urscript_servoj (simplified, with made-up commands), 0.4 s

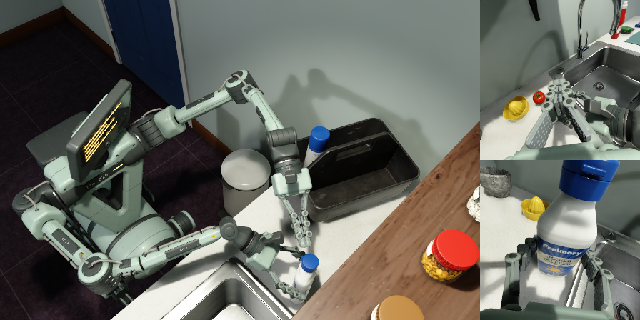R joints 101 -2 -84 63 48 -57 56, 776 199 93, 83 33 -44, 37 -93 0, 78. L joints 135 47 -110 77 -63 47 -1, 735 208 259, 77 -45 -45, -50 -87 0, 0. Torso joints 222. Camera 924 -178 1129, -43 40 -81, 68 73 0
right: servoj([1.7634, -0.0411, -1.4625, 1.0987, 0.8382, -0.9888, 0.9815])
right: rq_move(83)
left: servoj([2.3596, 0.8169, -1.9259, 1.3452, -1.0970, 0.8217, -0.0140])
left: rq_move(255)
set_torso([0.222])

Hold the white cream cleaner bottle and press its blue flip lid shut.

right: servoj([1.7712, -0.0121, -1.4556, 1.1620, 0.8319, -1.0185, 1.0068])
right: rq_move(22)
left: servoj([2.4930, 0.8958, -1.9153, 1.3796, -1.0649, 0.9584, -0.0188])
left: rq_move(167)
